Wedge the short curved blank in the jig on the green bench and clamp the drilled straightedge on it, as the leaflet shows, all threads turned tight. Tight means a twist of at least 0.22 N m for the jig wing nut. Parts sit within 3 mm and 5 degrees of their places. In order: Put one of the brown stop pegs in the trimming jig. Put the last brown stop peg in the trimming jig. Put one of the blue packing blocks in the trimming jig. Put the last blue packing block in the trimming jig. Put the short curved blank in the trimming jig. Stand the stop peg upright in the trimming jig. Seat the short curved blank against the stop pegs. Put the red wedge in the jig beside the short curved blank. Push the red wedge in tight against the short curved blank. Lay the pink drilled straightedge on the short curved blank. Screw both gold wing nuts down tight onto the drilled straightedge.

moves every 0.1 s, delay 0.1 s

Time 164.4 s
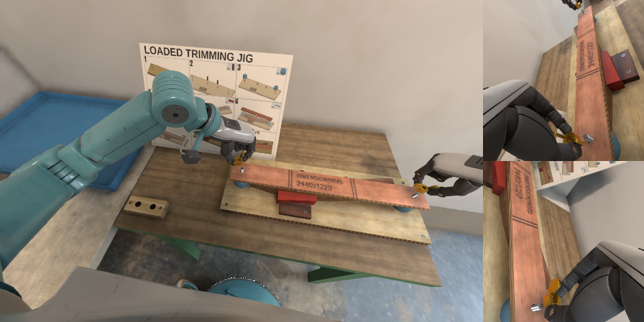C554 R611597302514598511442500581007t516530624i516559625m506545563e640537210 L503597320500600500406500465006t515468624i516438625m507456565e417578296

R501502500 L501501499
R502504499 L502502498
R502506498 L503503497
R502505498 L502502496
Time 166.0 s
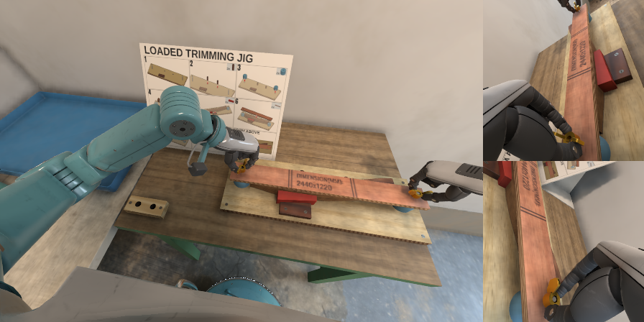C554 R612602301514598511442499582006t516531624i516559625m507545564e640538211 L506602317500600500406500465005t516468624i516438625m507456565e418581294

Rt501509497i501492497m500500499
Rt501511497i502491497
Rt501512497i502490497 Lt501493498i500506498m500499500
Ri502489496 Lt501491498i501507498m500499499
Rt501509497i501492497 Lt501493498i501505498
R500499500t500503499i500497499 L500499499t500498500i500502500
R503498500t500499500i500501500 L500498498t500501500i500499500m500501501
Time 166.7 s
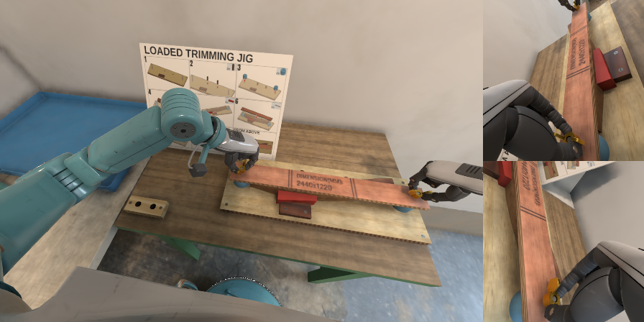C554 R613602301514598510442500582006t516531624i516558625m507545563e640538211 L505602317500600500406500465006t516468624i516438625m507455564e418581294

R508498500498499502500t500499500i500501500 L499498494t500502500i500499500
R514498498497498504500t500498500i500502500 L496498489t500502500i500498500
R519499494497497505500t499497500i500501500 L491499484t501503500i500498500
R522500488497497505500t499494500i500506500m500500502 L485500482t501506500i500496500m500500501
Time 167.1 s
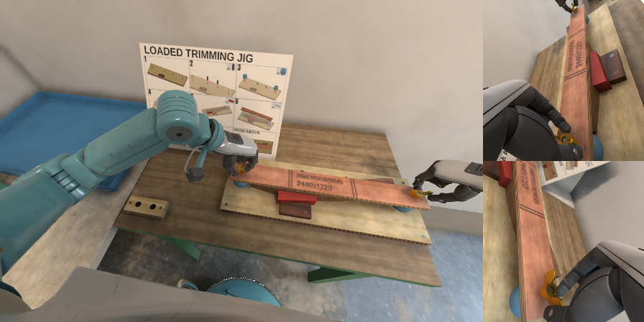C554 R617602300509599507440500580009t516529624i516561625m507545563e639537210 L504602313500600500406500465010t516471625i515435626m507456565e415581293

R516499481497497504500t500489500i500513500m500499505 L478500487t500511500i500490500m500499503
R508500477496497504500t500487500i500516499m500499504 L475500495t499512500i500487500m500500504
R496500478496497505500t500492500i500512499m500499507 L477500507m500500506
R485500483496497505500i500507499m500500506 L483500519i500496500m500500505
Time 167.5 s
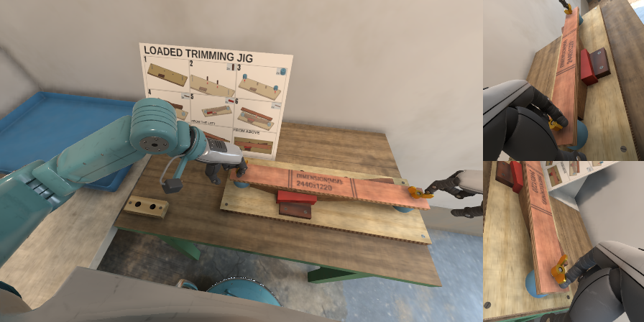C554 R621602291502600503437499577030t515516624i515580625m507543569e638536204 L494602311500600500406500465029t515483625i516421626m507456570e406579288

R476500493m500500505 L495501525i499500500m500500504
R474500504 L507500525i498501499
R479501516i502500501 L518501518
R490502526 L525501509
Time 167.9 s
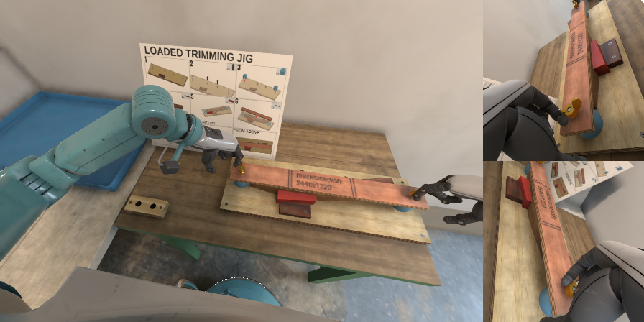C554 R612602292500600501435499576031t515516624i515580625m507543574e639537207 L496602320500600500406500465029t515484625i515424625m507456574e409578291

R504501526i501500501 L525500494
R516500520 L519500482i500497500
R523499508i499499500 L506500475
R525499497500500500500 L495500474
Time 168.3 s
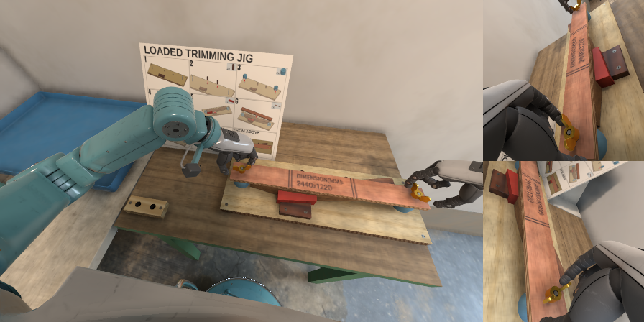C554 R617602300500600500435499576032t515516624i517581626m507543574e640538214 L503602314500600500406500465031t515484625i514420625m507456574e415581293

R520500485 L483500481i501500501
R511500477i499497500 L476500492i501502501
R497500475i499496500 L475500506i501504501
R486500478i500494500 L481500517i501507500
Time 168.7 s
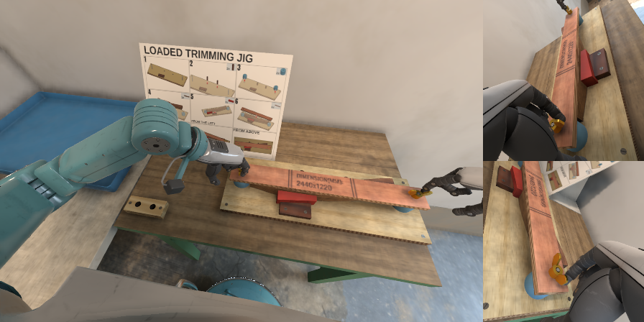C554 R622602292500600501435499576032t515516624i514582625m507543574e639536206 L495602310500600500406500465033t515485625i515416626m507456574e406579288

R478500489 L492501525i501507500
R473501500i502495500 L504500527i500505500
R477501513 L516500521i499503500
R485501522i501501500 L524501511i498500499
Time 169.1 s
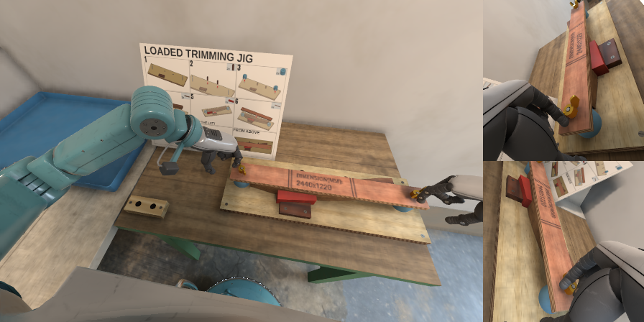C554 R613602291500600500435500576028t515516624i515574625m507543574e639536206 L496602319500600500406500465028t515485625i516427626m507456574e409578291

R499501526 L525501497i499497499
R512501523i500504500 L521500485i499495500
R521499513i500504500 L509499477i500495500
R525499502i499504500 L497500475i500496500
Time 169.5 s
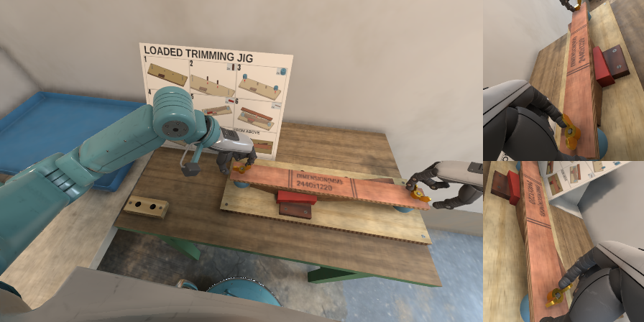C554 R616602300499600500435500576030t515516624i516577625m507543574e640538214 L503602315500600500406500465030t515484625i514422625m507456574e415580293

R522500488i499502500 L485500480
R515500479 L477500489
R502500475 L475500503
R490500476i500496500e496498477 L479500515i501505501e487494494
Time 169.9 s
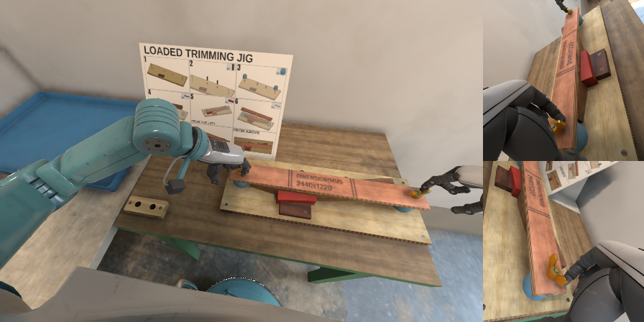C554 R622602293500600501435499576032t515516624i514582625m507543574e639536207 L495602310500600500406500465032t515484625i515417625m507456574e406579288

R480501485 L490500523e493490502
R474501496i501495500 L501500526i500505500
R475501508 L513500523
R481501519i502499500 L523501514
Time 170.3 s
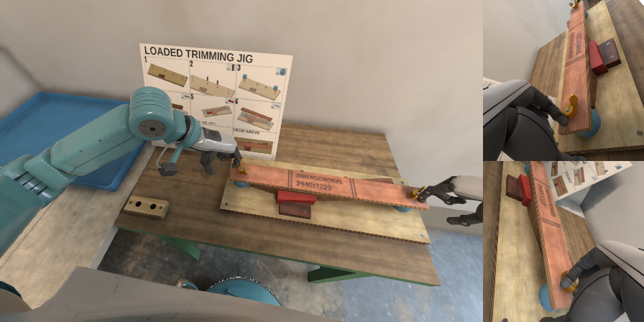C554 R614602291500600501436499576029t515516624i515575625m507543574e639537206 L495602319500600500406500465028t515485625i516426625m507456574e408577291

R495501526i501501500 L526502500
R508500525i501503500 L523501487i499496500
R518499516i500504500 L512500477i499495500
R524500506i499504500 L500499474
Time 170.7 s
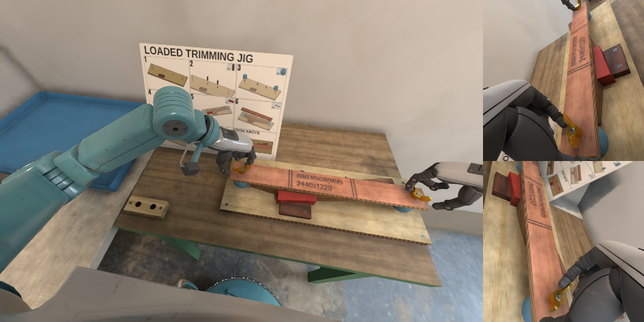C554 R615602299500600500435500576030t515516624i517577625m507543574e640538214 L503602315500600500406500465030t515484625i514422625m507456574e415580293

R524500493 L487500479i500498500
R518500482 L478500487
R506500476i499498500 L475500500i501502500
R494500475 L478500512i501505500
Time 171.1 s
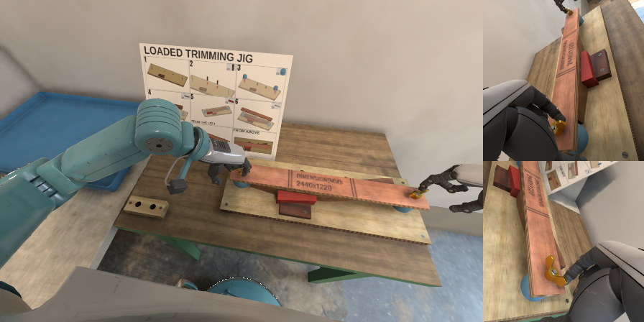C554 R622602294500600501435499576032t515516624i515582625m507543574e639537208 L496602310500600500406500465033t515484625i514417625m507456574e407579289

R483500482i500495500 L487500523i501506500
R476501491 L498500527
R474501504i502496500 L512500524i500503500
R479501516 L522501515i499500500
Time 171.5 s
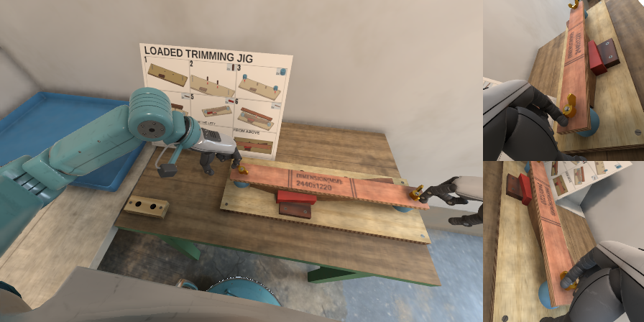C554 R614602290500600500435500576029t515516624i514575625m507543574e639536205 L495602319500600500406500465029t515485625i516425625m507456574e407577291

R490500525i501501501 L525501502
R503500526i501503501 L523501490i499496501
R515500519 L514500479i499495501
R523500510i500503500 L503499474i500496500
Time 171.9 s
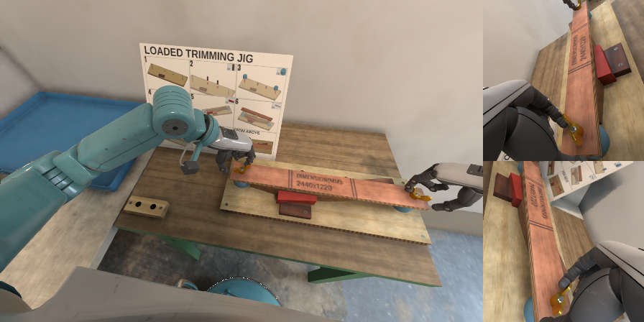C554 R614602299500600500435500576029t515516624i517576626m507543574e640538213 L503602316500600500406500465030t515484625i514423626m507456574e415580293

R525499497i499503500 L489500477i500497500
R521500486 L479500485
R510500477i498499499 L475500497i501502500
R499501474e496497476 L476500509i501505500e486495493
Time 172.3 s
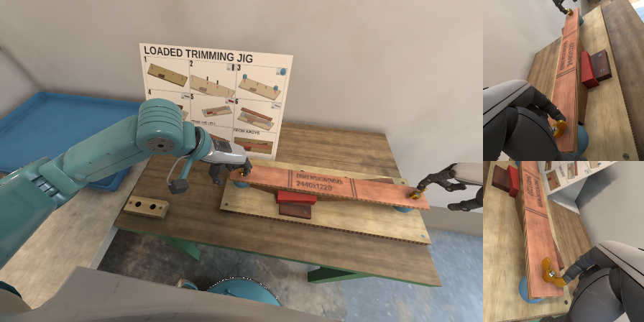C554 R622602295500600501435499576032t515516624i515582626m507543574e639537209 L496602310500600500406500465033t515484625i515416626m507456574e407579289

R489501479i500496499e496499480 L484500518i501506499e488492497
R482500487i501495500 L493500523i500507499e496491502
R480500494i502494500 L500500522i499506499
R479501498 L503500519i498503500
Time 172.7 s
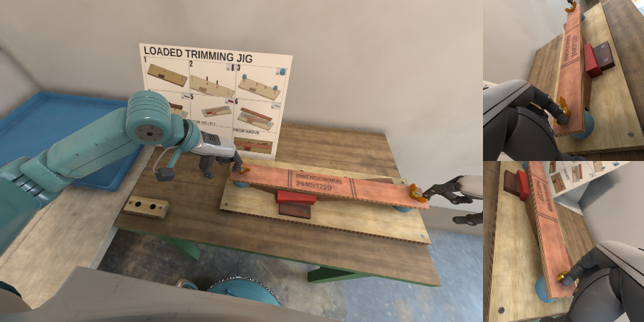C554 R618602290501600502437499578031t515516624i513580625m507543574e638536204 L493602316500600499406500467029t515485625i519426625m507456574e404577289

R478501499i503495500 L504500518i497499500
R480502500 L503500517i496494500
R482503501i502506502 L502500516i495489501
R487504503i502512502 L502500516i494486501
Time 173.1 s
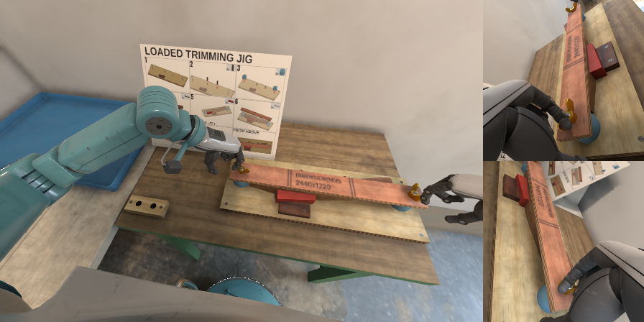C554 R613602290500600501436499577025t515516624i516567624m507543574e639537205 L496602318500600499405500468024t515484625i520434624m507456574e408577292

Ri501514502 Li493483501
R499501504i500506500 Li492480501
Ri499501500 Li491477501
Ri498499500 Li490475500
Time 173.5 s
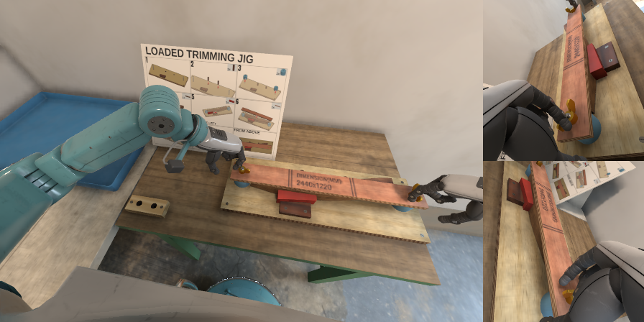C554 R612602291500600501435499576031t515516624i516580626m507543574e639537206 L496602318500600499405500468024t515484625i519434624m507456574e409578292

Li490473500
Li489472499
R501502504 Li488470498
R501503505 Li487469497
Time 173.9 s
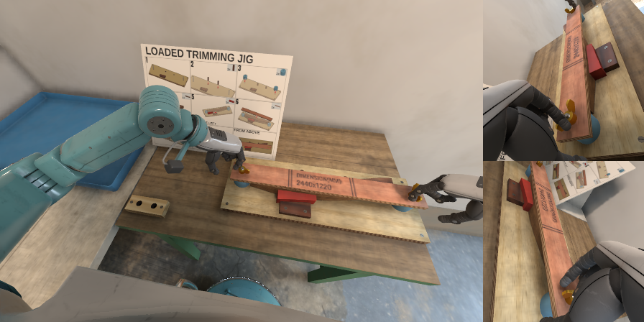C554 R612602291500600501435499576031t515516624i515579626m507543574e639537207 L496602318500600498405500469025t515484625i517432625m507456574e408578292

Li486467496
Li486466495
Li486465495
Li486464494
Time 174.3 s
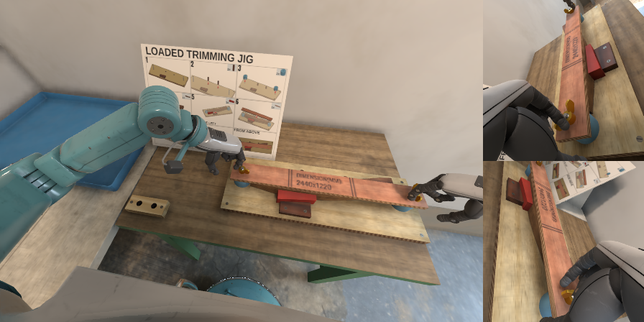C554 R612602292500600501435499576031t515516624i515579626m507543574e639537207 L496602317500600498405499469026t515484625i516430625m507456574e408577292

Li486463494
Li486461493
hold
Li486461493
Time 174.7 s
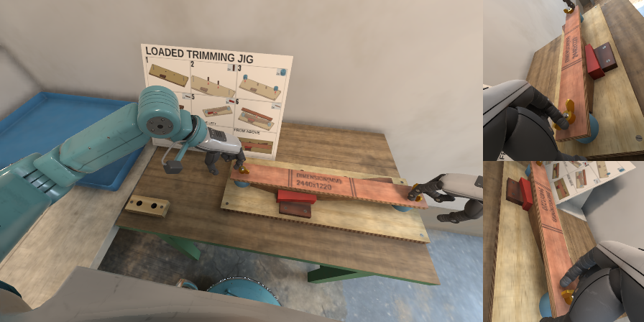C554 R612602292500600501435499576031t515516624i515579626m507543574e639537207 L496602317500600498405499469027t515484625i516428625m507456574e408577292

hold
R501501507 Li486461492
R501501513 Li486461492
R502501519 Li486461492
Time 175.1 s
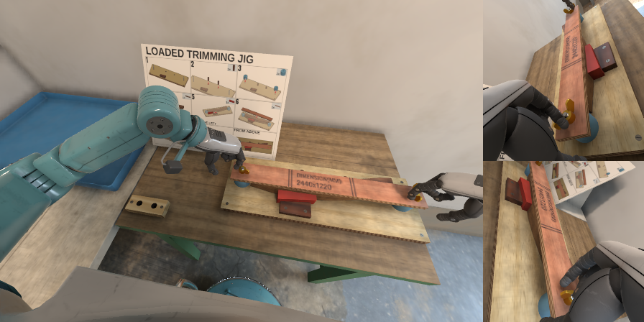C554 R612602294500600501435499576031t515516624i515579626m507543574e640537209 L496602317500600498405499469027t515484625i515428625m507456574e408577292

R503502523
R509502521
R516502517
R519502510
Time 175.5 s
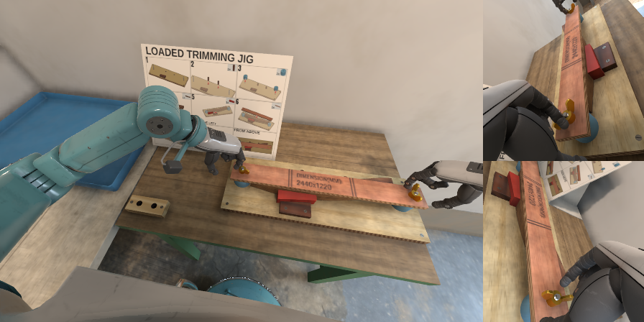C554 R616602301500600500435500576031t515516624i515579626m507543574e640539216 L496602317500600498405499469027t515484625i515428625m507456574e408577292

R517502504
R514502500
R513502499
R511502499i500494499 Li487461492
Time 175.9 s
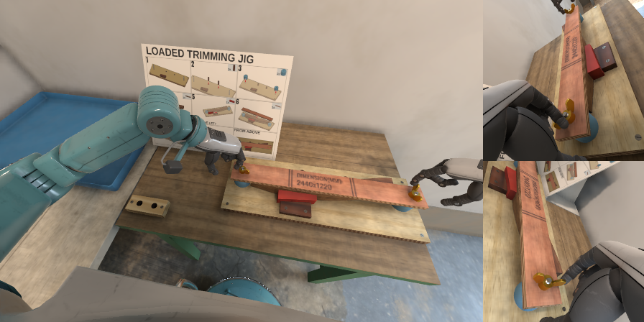C554 R621602301500600501435499576033t515516624i514584626m507543574e640538215 L496602317500600498405499469027t515484625i515428625m507456574e408577292

R506503498i501491499
R503503500
Ri500499500
Ri500502500
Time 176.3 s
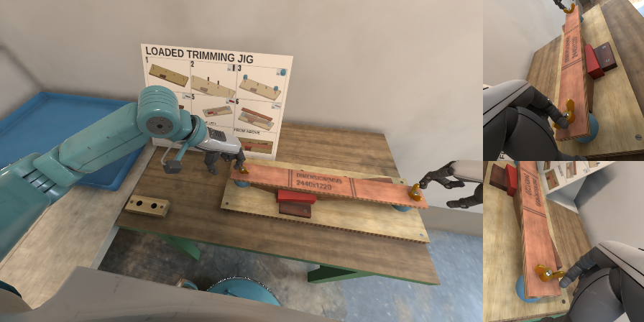C554 R623602300500600501435499576030t515516624i515577625m507543574e640538215 L496602317500600498405499469027t515484625i515427625m507456574e408577292

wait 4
R501503503
hold
hold
hold
R502502498
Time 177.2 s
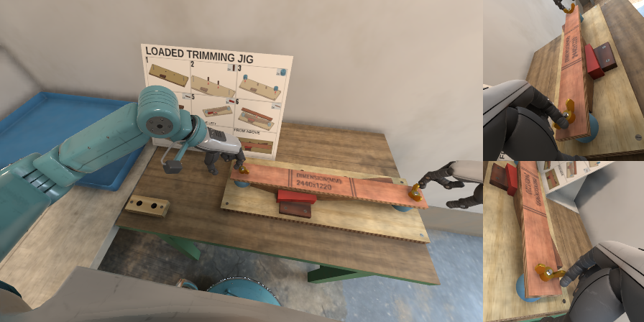C554 R622602300500600501435499576030t515516624i515578625m507543574e640538215 L496602317500600498405499469027t515484625i515427625m507456574e408577292

R502502492
R501502486
R498502483
R491502486
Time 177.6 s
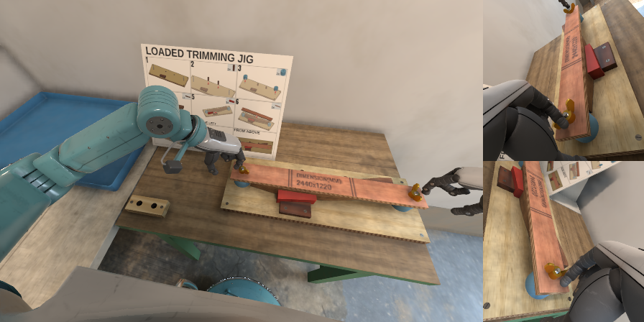C554 R622602293500600501435499576030t515516624i515578625m507543574e640537209 L496602317500600498405499469027t515484625i515427625m507456574e408577292

R485501491
R484501497 Li488461493
R486502503
R486503506i501504501
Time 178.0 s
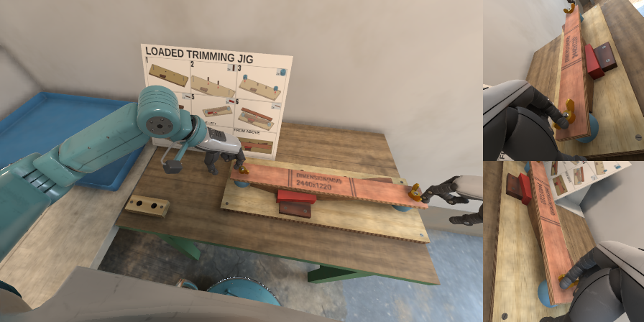C554 R617602291501600502436499577027t515516624i514572624m507543574e639536206 L496602318499600498405499469027t515484625i516428625m507456574e408577292

R486503506 Li488460492
R486504506i501512502
R487504505i501516502
Ri501521502
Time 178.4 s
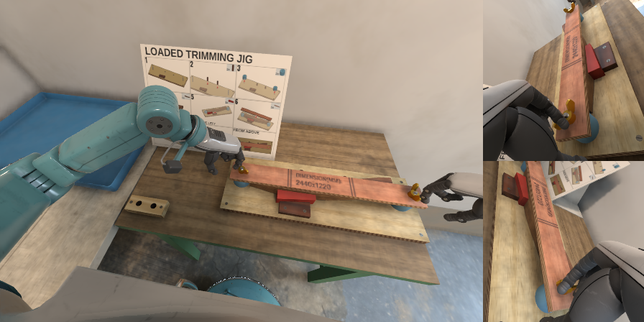C554 R615602292501600502437499578023t515516624i515565623m507543574e639536207 L495602318499600498405499469027t515484625i516428625m507456574e408577292

Ri501524502
Ri502527502
Ri502529502
Ri503531501
Ri504533500
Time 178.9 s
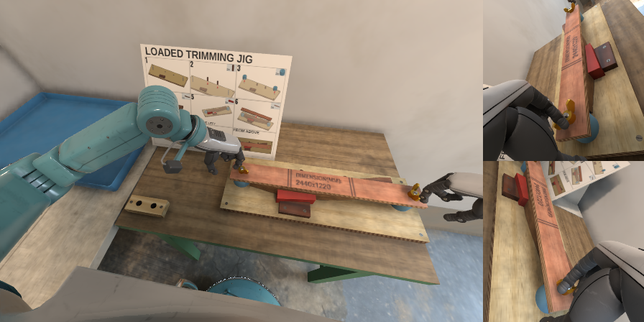C554 R615601292501600502437499578024t515516624i515567625m507543574e639536206 L495602318499600498405499469027t515484625i516428625m507456574e408577292

Ri504535499
R492504504i504536498 L500500512
R498504503i505538498 L496499503
R502497503i505538497 L494490498
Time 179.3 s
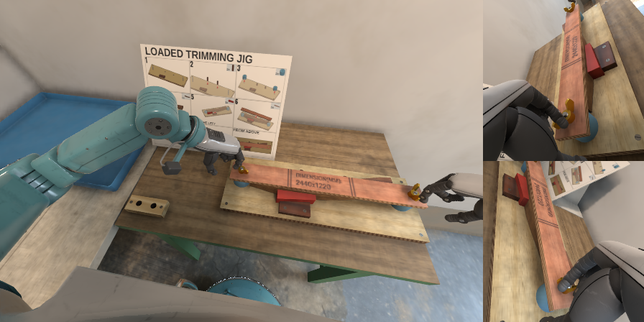C554 R616601291500600501437499577027t515516624i516572625m507543574e638536205 L494602316499600499405499468030t515484625i513421625m507456574e406577291

R502487503i504537496 L495475498i491466493
R501473501i503534495e500502495 L495457500i493473493
R500461496i501530495 L489449503i497490497
R503461487i497495501 L484455503i503524505
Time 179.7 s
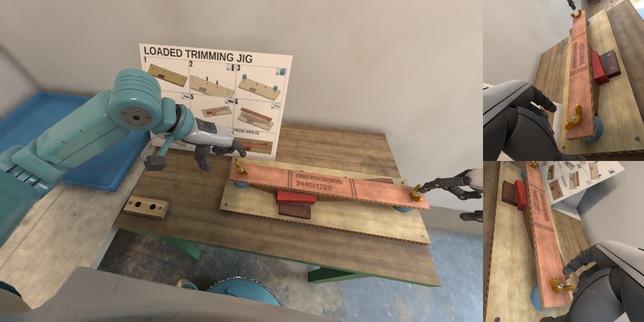C554 R618591289500600501435499576045t515516624i520607622m507543574e638536201 L491588314500600500406500465046t515485625i510391620m507456574e404571293

R506464480i496475504 L484464503i505529506
R507471480i497474503 L489477502i504522503
R505478484
R503487490i499494500 L499499501i501504500
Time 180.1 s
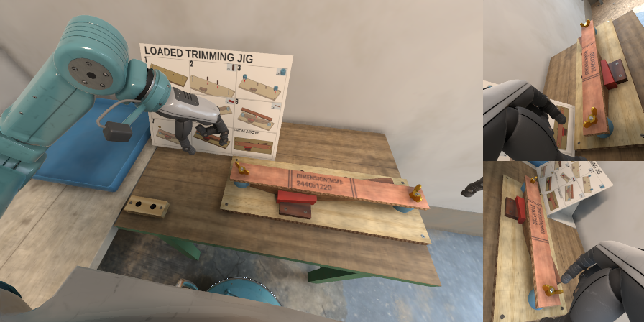C554 R620579281500600501435499576032t515516624i516581625m507543574e636535194 L486577315500600500406500465031t515485625i515420626m507456574e402565295

hold
Ri500499500 L500500500
R500500500
hold
